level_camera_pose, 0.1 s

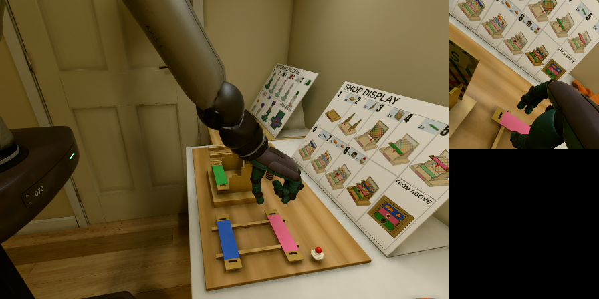R 100 304 383, -1 100 1, 98 1 17, 37, tips 15 21 124, 24 72 126, 7 73 125, -10 41 66, -22 39 59. Base. Camera 392, 0 45 90, 100 0 0
R525576346499600501598501517037t500500500i500500500m500500500r500500500l500500500 B500500500

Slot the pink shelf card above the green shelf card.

R530582340500600501598500517037
